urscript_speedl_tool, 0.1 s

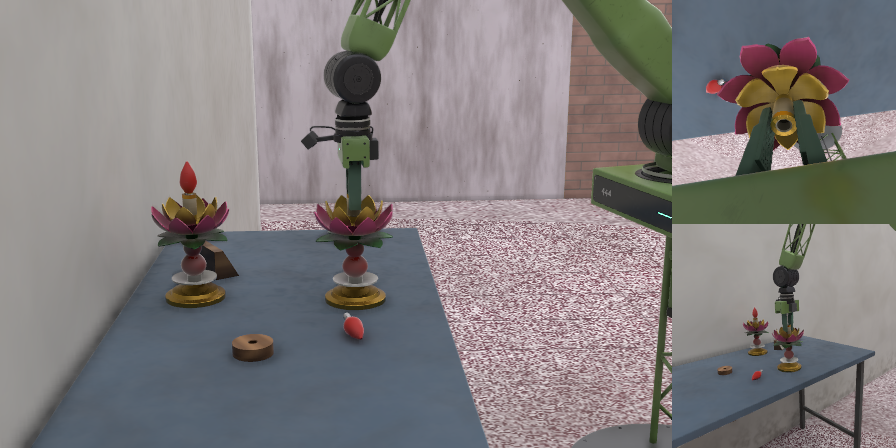R 26 394 1567, 0 100 0, -8 0 100, 25. Base. Camera 1333, -1 26 97, 100 2 0

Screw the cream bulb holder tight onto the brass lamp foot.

speedl(in_tool([0.000, 0.000, 0.000, 0.00, 0.00, 1.49]), a=5)
rq_move(203)
set_base([0.000, 0.000, 0.00])
